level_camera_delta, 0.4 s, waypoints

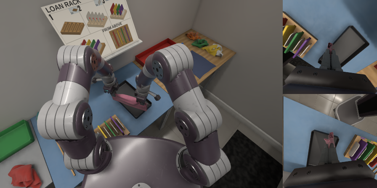R 8 691 379, -1 100 0, -32 0 -95, 5. L -181 689 442, 0 100 0, 29 0 96, 7. Base. Head 5 57. Camera 1676, 0 84 54, 100 0 0

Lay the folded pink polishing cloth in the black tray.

R500500500500500500495 L500500500500500500499 B498496468 E501500
